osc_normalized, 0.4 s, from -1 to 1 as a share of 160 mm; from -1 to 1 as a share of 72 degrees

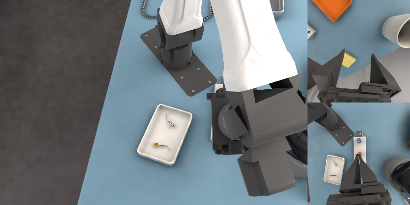R 63 -130 914, -25 -41 -88, -85 53 0, 4. L 397 296 959, -3 2 -100, 0 100 2, 75. Camera 334 140 1470, -24 -50 -83, -85 52 -7

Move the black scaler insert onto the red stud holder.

[0.000, -0.002, -0.028, -0.017, 0.004, 0.000, 1.00, 0.000, 0.000, 0.000, 0.000, 0.000, 0.000, -1.00]
